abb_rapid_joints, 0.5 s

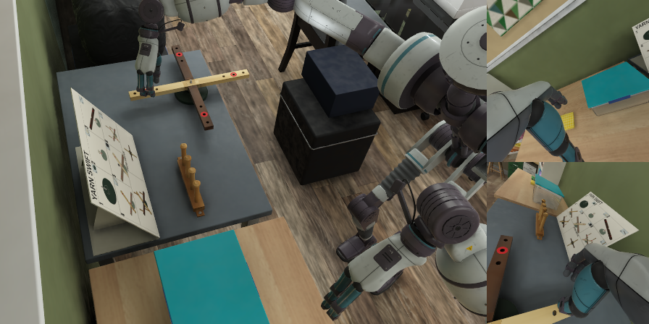R joints -23 112 37 55 147 -66 -71, 733 -742 113, -4 0 -100, 76 65 -3, 46, tips 22 24 153, 34 91 155, 9 91 154. L joints 110 41 -37 105 57 -110 41, 765 235 345, 0 0 -100, -100 0 0, 119, tips 22 14 152, 30 -130 154, 6 -130 154. Torso joints 332. Base. Camera 1218 364 1210, -40 -47 -78, -82 57 8
T_ROB_R: MoveAbsJ [-22.6,111.8,36.7,55.1,146.8,-66.4,-71.0], vmax, fine, tool0;
T_ROB_R: g_MoveTo 46.5;
T_ROB_R: Set_thumb [21.6,24.2,153.1];
T_ROB_R: Set_index [33.8,91.2,154.8];
T_ROB_R: Set_middle [8.7,91.0,154.1];
T_ROB_L: MoveAbsJ [110.3,41.0,-37.3,105.3,57.4,-110.4,41.1], vmax, fine, tool0;
T_ROB_L: g_MoveTo 119.0;
T_ROB_L: Set_thumb [21.5,13.6,151.9];
T_ROB_L: Set_index [29.9,-129.6,153.6];
T_ROB_L: Set_middle [5.8,-130.1,154.5];
Set_torso [331.5];
Set_base [0.0,0.0,0.0];

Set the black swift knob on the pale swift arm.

T_ROB_R: MoveAbsJ [-24.3,116.3,33.8,56.1,144.5,-49.9,-50.0], vmax, fine, tool0;
T_ROB_R: g_MoveTo 46.7;
T_ROB_R: Set_thumb [20.9,24.1,153.2];
T_ROB_R: Set_index [33.8,91.3,154.8];
T_ROB_R: Set_middle [8.8,91.1,154.1];
Set_base [0.0,-0.1,0.0];
